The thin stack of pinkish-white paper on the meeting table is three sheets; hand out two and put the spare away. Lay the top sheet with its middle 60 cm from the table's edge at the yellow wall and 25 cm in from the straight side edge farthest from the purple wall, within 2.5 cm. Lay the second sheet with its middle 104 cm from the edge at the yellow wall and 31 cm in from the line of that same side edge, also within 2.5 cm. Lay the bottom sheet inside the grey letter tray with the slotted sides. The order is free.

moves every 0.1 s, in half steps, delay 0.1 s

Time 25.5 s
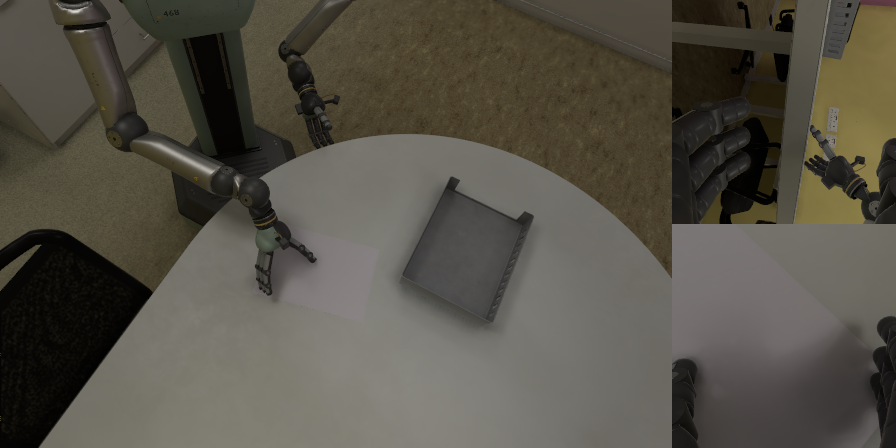C565 R487788351538571440422490438126t500423645i523574647m500574647r477574647e381746423 L508799461536521409508402480098t500583641i523467647m500467647r477467647e524732553

R520502585500484500500r500499500e484514518
R520502585500484503500e487512516
R520502585500484503500e492510514 Lt500499501
R521502586500484500500e493510516
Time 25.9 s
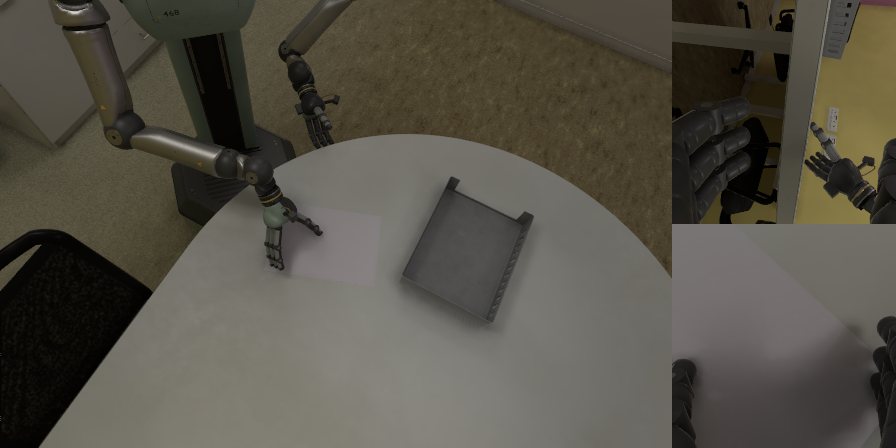C565 R491788367544571444428490431126t500424645i523574647m500574647r477574647e379748426 L508799461536521409508402480099t500584641i523467647m500467647r477467647e524732553

R520504585500484500500e494508514
R520502585501482501500e496508513 Lt500499500
R521502586501480501500
R523502585499480501500
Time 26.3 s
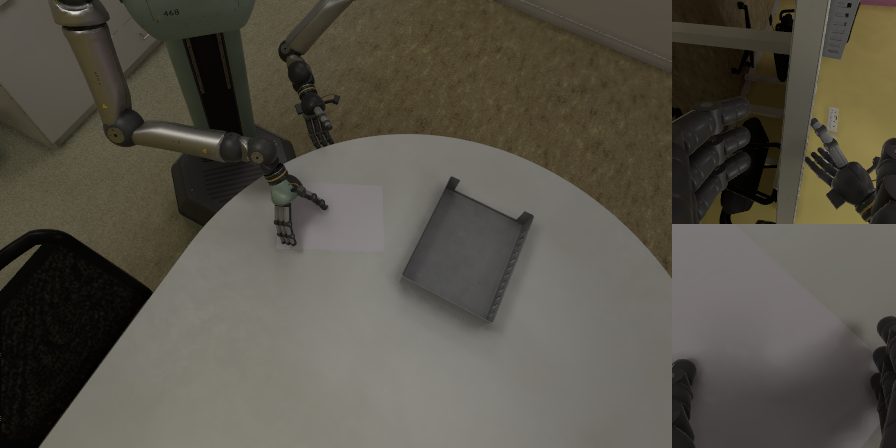C565 R496788385550571450437490423126t500424645i523574647m500574647r477574646e377750429 L508799461536521409508402480098t500583642i523467647m500467647r477467647e524732553

R520502585499480501500r500499501 Lt500501499
R518502586500478500500 Lt500502499
R516502586500478500500e499506513
R513502586500476500500e499504510
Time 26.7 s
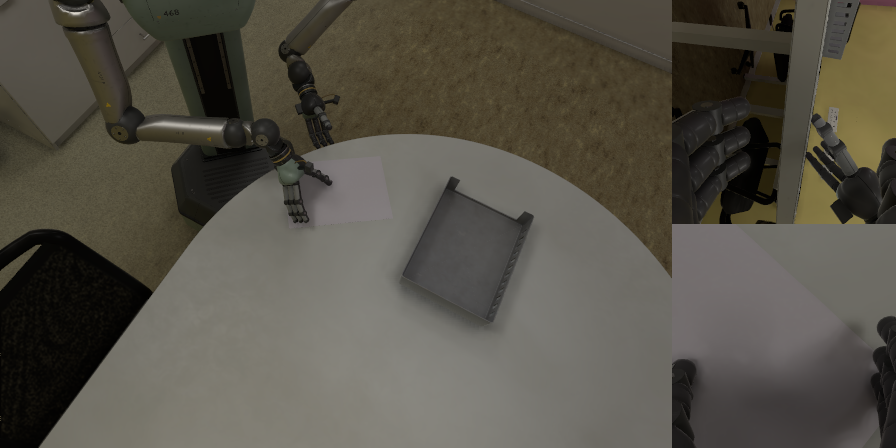C565 R501788403557570458450490414126t500424644i523574647m500574647r477575646e377752432 L508799461536521409508402480098t500583641i523467647m500467647r477467647e524732553

R510502586500474500500e494508514
R503502582501474501500t500500501e492510517
R496502578501476501500
R492502559500486500500
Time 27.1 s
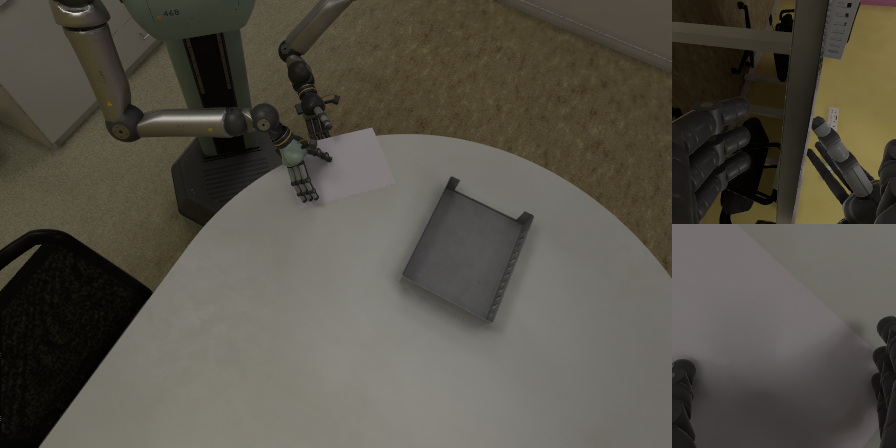C565 R504788421564571469466490406126t500424645i523574647m500574647r477575646e376753435 L508799461536521409508402480099t500584641i523467647m500467647r477467647e524732553

R489502542500494500500
R492502523r500497501
hold
hold
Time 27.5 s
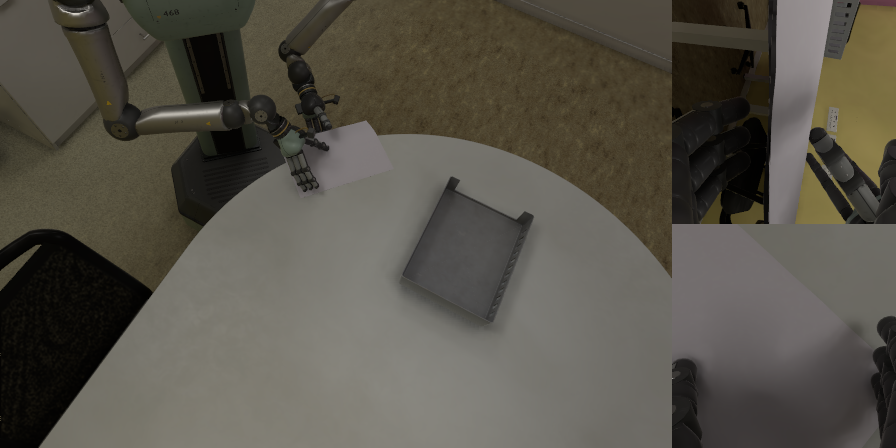C565 R503788429565571472470490405126t500424645i523574647m500574647r477575646e374754436 L508799461536521409508402480099t500584641i523467647m500467647r477467647e524732553

Rt500501499
hold
hold
Rr500496501
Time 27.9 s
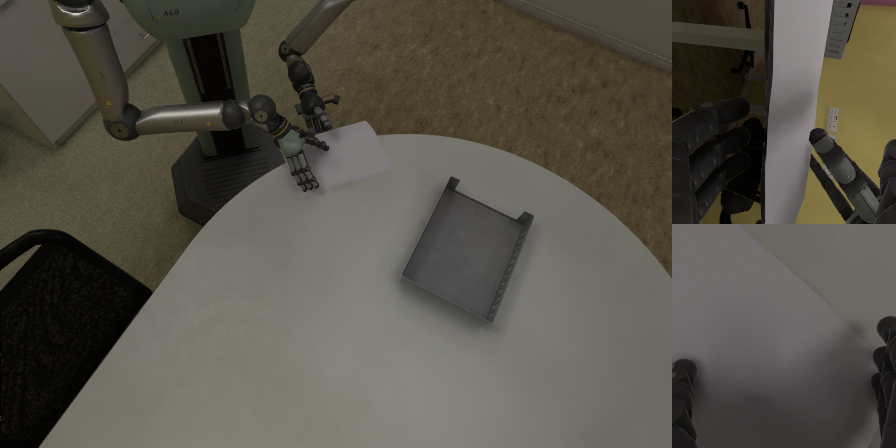C565 R503788429565571472470490405126t500424645i523574647m500574647r477575646e374754436 L508799461536521409508402480099t500584641i523467647m500467647r477467647e524732553

hold
hold
hold
hold
